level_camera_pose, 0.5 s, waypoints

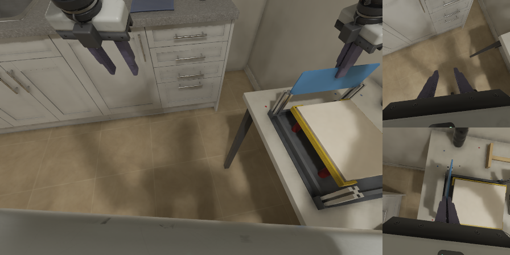R 454 338 431, 28 96 5, 17 0 -99, 3. L -178 283 375, 2 96 29, 100 0 -5, 50. Base. Head 3 56. Camera 1332, 0 83 56, 100 0 0
R613584358528596505517500401003 L456571344502596529600500495050 B500500500 E500500

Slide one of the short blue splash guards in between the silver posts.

R613592358528596505517500401000
